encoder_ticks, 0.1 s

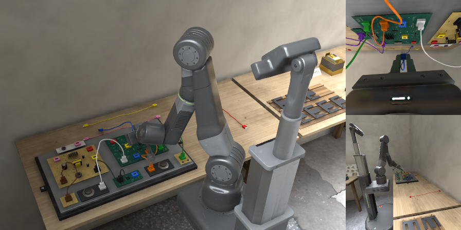R joints -41 25 136 -120 38 -27, 407 187 154, 77 -4 -64, 0 100 -7, 15. Torso joints 444. Base. Camera -741 671 1206, 69 -39 -61, -48 -88 2
1583,2333,3591,683,2481,1737,15,444,0,0,2048

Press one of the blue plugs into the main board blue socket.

1631,2397,3605,531,2486,1894,0,444,0,0,2048
